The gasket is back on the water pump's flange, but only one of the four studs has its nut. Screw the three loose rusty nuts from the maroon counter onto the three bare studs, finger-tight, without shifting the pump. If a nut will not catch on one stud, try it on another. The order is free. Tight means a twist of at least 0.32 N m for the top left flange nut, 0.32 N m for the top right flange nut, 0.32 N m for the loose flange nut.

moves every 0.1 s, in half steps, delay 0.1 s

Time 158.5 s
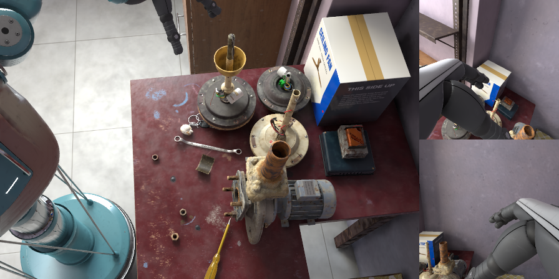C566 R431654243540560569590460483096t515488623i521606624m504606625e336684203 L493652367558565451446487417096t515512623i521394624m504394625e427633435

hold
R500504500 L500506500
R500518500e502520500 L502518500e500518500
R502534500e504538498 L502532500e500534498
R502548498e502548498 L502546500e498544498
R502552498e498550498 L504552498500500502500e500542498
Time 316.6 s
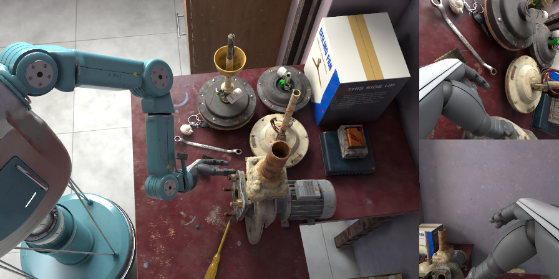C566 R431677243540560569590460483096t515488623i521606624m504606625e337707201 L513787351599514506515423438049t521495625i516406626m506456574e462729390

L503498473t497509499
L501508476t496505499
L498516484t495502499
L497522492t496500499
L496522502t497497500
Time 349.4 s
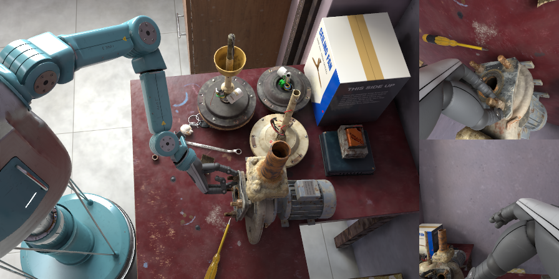C566 R431677243540560569590460483096t515488623i521606624m504606625e337708201 L516780341599515506505436577004t515467624i517440625m506457571e453718414

L500500500524504501500m500500497
L500500498549506502500m500500497
L500500498559508503500i509540475m500500497
L500500498561510503500
L500502498561510505500m500500497
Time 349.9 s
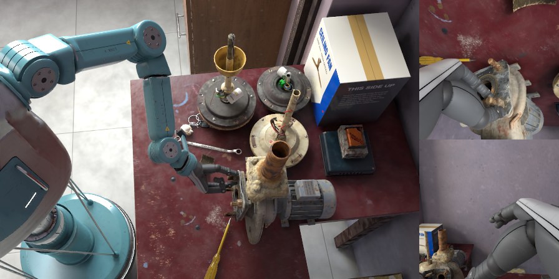C566 R431677243540560569590460483096t515488623i521606624m504606625e337707201 L516780341599514506510412546003t522466624i516440625m506456567e458718408

L500502500561508505500
L498504500561508503500t496459478m500500497
L498504502559508503500
L498504504538504501500t491461478i509540474m500499498
Lt488462479
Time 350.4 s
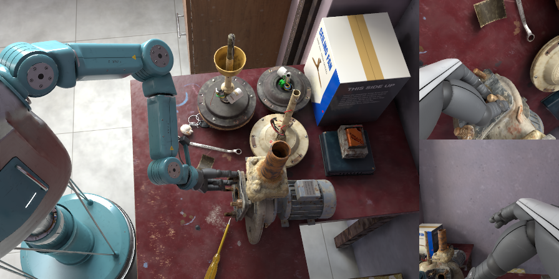C566 R431677243540560569590460483096t515488623i521606624m504606625e337707201 L516780340599515505515401499000t531463623i516441625m506456563e462723398

hold
Lt485462479i509540474
L499504506502498500500t484464480i508539475
L499504506506500499500t482467483i507537478
L499504506510500501500t481468484i507535480
L499504506512500501500t480470485i507534481
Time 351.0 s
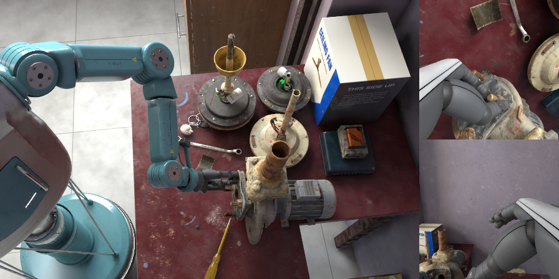C566 R431677243540560569590460483096t515488623i521606624m504606625e337708201 L516780340599515505515401496000t531464623i516441625m506455563e462723397

L499502506512500501500t478471485i506533481
Lt478471486i506533482
Lt487474487i506531483
Lt509493497i504521488
L500488514502498496500t511496499i504519489
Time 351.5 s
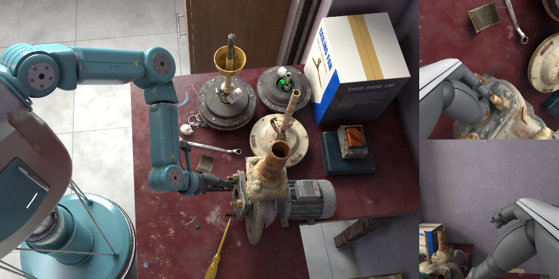C566 R431677242540560570590460483096t515488623i521606624m504606625e337707201 L516782339599516505517402490000t506444614i517449622m506455562e463724395

hold
hold
Lt509497500i504517491
Lt507510504i501504497m500500502
Lt504525508i499487502m500501506
Lt503532508i499480503m500501507
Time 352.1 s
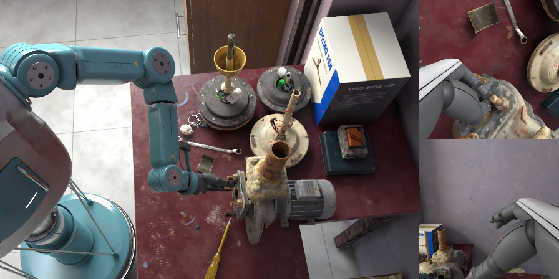C566 R431677242540560570590460483096t515488623i521606624m504606625e337707201 L516781339599516505516402489000t509451617i516444623m506455565e463724395

Lt504527506i499481502
Lt506518502i500486501
Lt504507501i500496500m500500502
Lt502501501i499502500m500501505
L498500502
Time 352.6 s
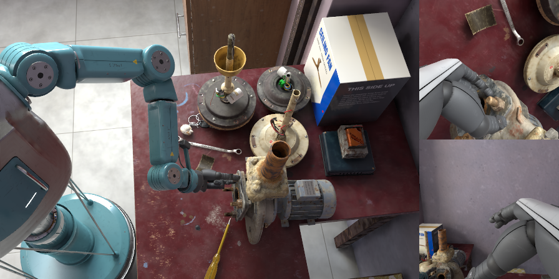C566 R431677243540560569590460483096t515488623i521606624m504606625e337708201 L516781340599515506515402489024t515480624i516426626m506456571e463724396

L495500507
L493498507i500501500
hold
hold
hold
